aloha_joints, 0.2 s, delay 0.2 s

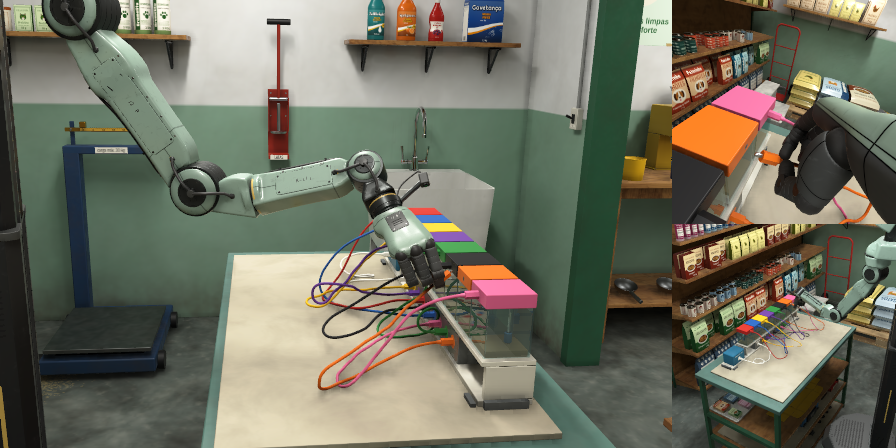R joints 28 28 77 -36 -74 85, 645 -427 187, 37 -17 -91, -26 -96 7, 0, tips 19 46 129, 26 63 132, 8 52 83, -14 50 74. Torso joints 821. Base. Camera 31 -1440 595, 37 90 -24, 93 -37 2
[0.492, 0.482, 1.336, -0.629, -1.288, 1.483, 0.00, 0.019, 0.046, 0.129, 0.026, 0.063, 0.132, 0.008, 0.052, 0.083, -0.014, 0.050, 0.074, 0.821, 0.000, 0.000, 0.000]

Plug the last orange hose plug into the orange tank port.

[0.458, 0.640, 1.100, -0.714, -1.468, 1.560, 0.00, 0.023, 0.052, 0.127, 0.026, 0.058, 0.129, 0.008, 0.052, 0.083, -0.014, 0.050, 0.074, 0.821, 0.000, 0.000, 0.000]
